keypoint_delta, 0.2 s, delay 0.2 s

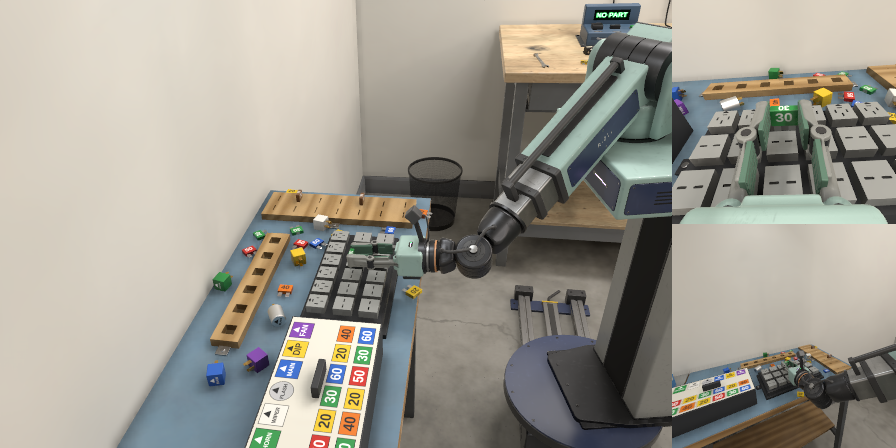R 0 676 924, -97 8 22, 22 2 97, 28. Base. Camera 1588, -3 54 84, 100 6 0

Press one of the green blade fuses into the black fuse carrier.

R501509499506502522493499468 B500500500
